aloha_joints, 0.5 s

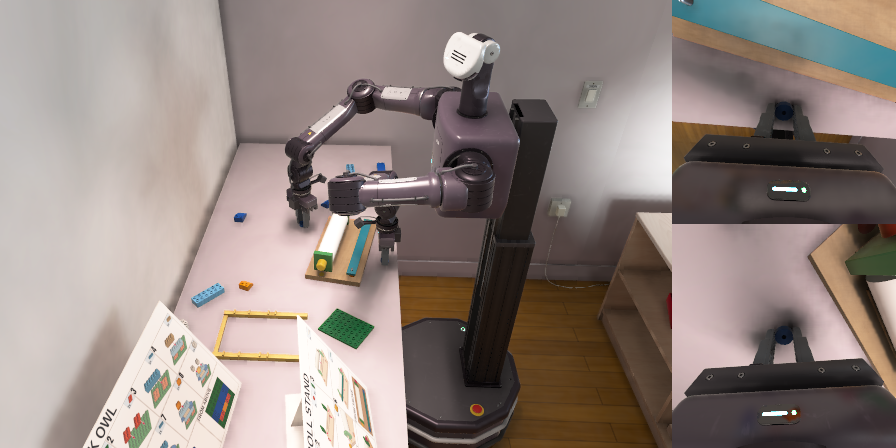R joints 86 29 -111 75 -67 2 91, 543 -184 19, 0 0 -100, -71 70 0, 25. L joints 87 5 -118 117 -66 -15 20, 262 -2 19, 0 0 -100, 1 -100 0, 25. Torso joints 701. Base. Camera 338 1364 1177, 5 -80 -60, -100 -5 -1
[1.525, 0.092, -2.051, 2.039, -1.155, -0.256, 0.343, 0.23, 1.499, 0.512, -1.933, 1.307, -1.169, 0.041, 1.591, 0.22, 0.701, 0.000, 0.000, 0.000]

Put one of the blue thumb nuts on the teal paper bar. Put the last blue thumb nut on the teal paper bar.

[1.654, 0.276, -1.942, 2.133, -1.228, -0.111, 0.400, 0.00, 1.731, 0.572, -1.981, 1.497, -1.253, 0.156, 1.592, 0.00, 0.698, 0.000, 0.000, 0.000]
